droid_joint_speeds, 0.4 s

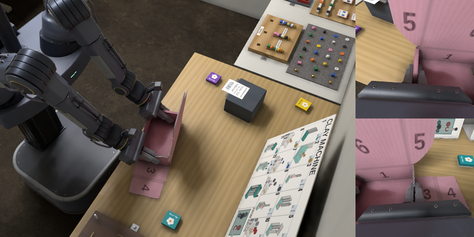R joints -14 68 -8 99 2 -34 -17, 607 -30 808, 74 27 -62, 35 -94 0, 2. L joints -41 73 -37 108 43 -23 5, 550 141 804, 65 25 -72, 35 -94 0, 10. Torso joints 541. Base. Camera 979 -473 1896, -31 47 -83, 84 54 0

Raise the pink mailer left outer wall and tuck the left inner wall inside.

[0.00, 0.00, 0.00, 0.01, -0.01, -0.01, 0.00, 0.72, 0.00, 0.00, 0.00, 0.00, 0.00, -0.01, 0.00, 1.00, 0.001, 0.000, 0.000, 0.000]
